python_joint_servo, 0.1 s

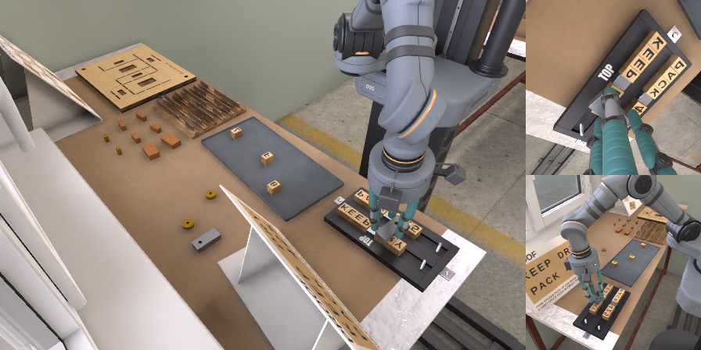R joints 17 -62 40 90 -11 68 31, 449 245 879, -18 -1 -98, -16 -99 4, 38. Torso joints 720. Base. Camera 948 442 1474, -48 -55 -69, -74 68 -3
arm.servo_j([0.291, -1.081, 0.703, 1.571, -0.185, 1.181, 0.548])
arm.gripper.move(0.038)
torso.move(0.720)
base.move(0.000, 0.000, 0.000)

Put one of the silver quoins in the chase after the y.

arm.servo_j([0.180, -1.019, 0.759, 1.465, -0.186, 1.251, 0.682])
arm.gripper.move(0.029)
